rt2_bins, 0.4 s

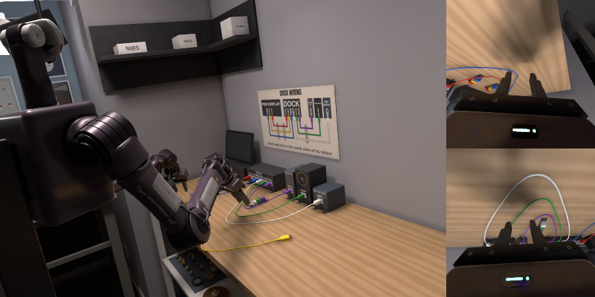R 612 -173 84, 46 -16 -87, 33 94 0, 39. L 642 200 84, 43 25 -87, -50 87 0, 39. Base. Camera -296 -832 554, 77 60 -22, 59 -80 -15

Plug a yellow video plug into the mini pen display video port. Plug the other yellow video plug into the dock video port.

0 109 83 123 128 126 103 165 113 96 122 128 129 182 165 128 128 128
